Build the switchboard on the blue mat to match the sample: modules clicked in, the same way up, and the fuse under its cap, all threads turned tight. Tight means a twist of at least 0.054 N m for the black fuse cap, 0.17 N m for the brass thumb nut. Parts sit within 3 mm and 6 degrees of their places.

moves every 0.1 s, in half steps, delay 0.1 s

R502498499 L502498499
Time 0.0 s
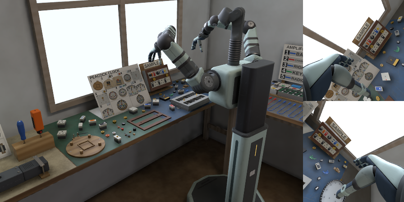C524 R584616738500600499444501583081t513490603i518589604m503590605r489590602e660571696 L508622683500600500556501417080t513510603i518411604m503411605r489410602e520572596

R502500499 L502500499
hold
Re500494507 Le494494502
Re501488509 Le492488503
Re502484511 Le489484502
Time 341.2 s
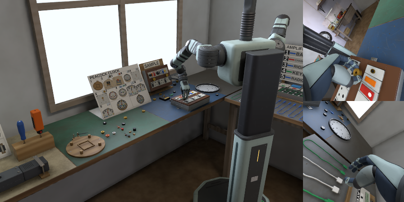C524 R693675726501600501449500586025t513521604i520558606m505558605r492534556e709562687 L556687683500600500471500596019t512478604i521447605m504445606r492464547e565594667

Lt499500499i500499499m500499499
Lt499500500i500499500m500499500
Lt499504500i500495500m500495500
Lt500507500i500493500m500494500r500501504
Lt501505500i499494501r500501505
Lm501497500r500500505
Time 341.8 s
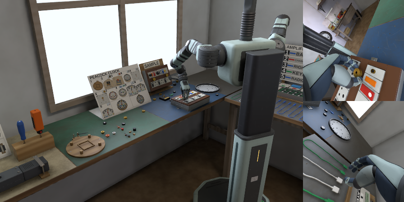C524 R693676726501600501449500586025t513521604i520558606m505558605r492534556e709562687 L556687683500600500471500596029t511482604i521441605m504440605r492465549e565594667

Lt501500500r500501505
hold
L499500496500484500500r500501503
L499500496500454500500
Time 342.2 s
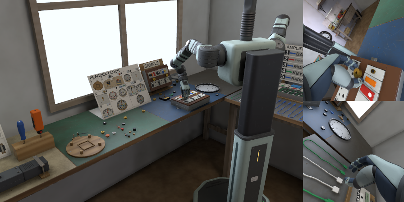C524 R693676726501600501449500586025t513521604i520558606m505558605r492534556e709562687 L556687683500600500470500595032t512483604i520439606m505438605r492466554e564594667

L498498497500422500500
L497498495500398500500
L497498495500386500500t503500501
L499498496500382500500
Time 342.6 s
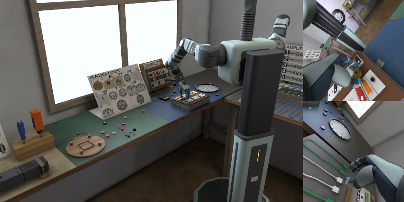C524 R693675726501600501449500586025t513521604i520558606m505558605r492534556e709562687 L555687683500600500421500561032t512483604i520439606m505438605r492466555e551588663

L501498497500382500500t501500500
L501498497500384500500
L501498497501384502500
L499498498501384502500
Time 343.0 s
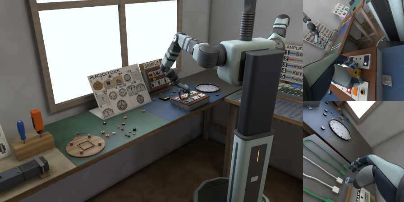C524 R693675726501600501449500586025t513521604i520558606m505558605r492534556e709562687 L555687683500600499402500479032t513483604i520439606m505438605r492466555e543578659

L499500498500382500500
L499500498500382500500
L499498498501390502500
L499498498501406502500
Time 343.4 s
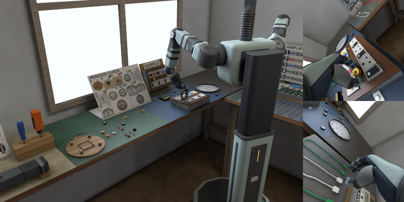C524 R693675726501600501449500586025t513521604i520558606m505558605r492534556e709562687 L556687683501600499453499412032t513483604i520439606m505438605r492466555e541572656

L499500498501416502500
L499500498501424502500
L501500497500428500500
L502500496500432500500
